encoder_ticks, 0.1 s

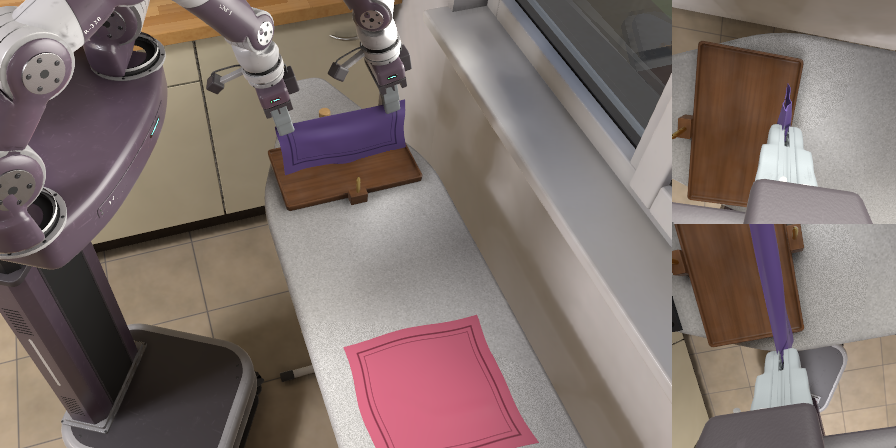R joints -58 36 19 87 -13 27 39, 334 204 1090, 18 10 -98, 49 -87 0, 2. L joints 13 38 12 96 -8 23 23, 513 306 1090, 18 9 -98, 49 -87 0, 2. Torso joints 889. Base. Camera 633 -704 1975, -14 62 -78, 98 22 0
1391,2456,2269,3041,1905,2360,2491,2,2194,2480,2180,3139,1959,2315,2315,2,889,0,0,2048

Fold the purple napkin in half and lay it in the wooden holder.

1393,2454,2269,3043,1907,2358,2486,2,2191,2481,2180,3138,1955,2316,2321,0,889,-19,49,2048
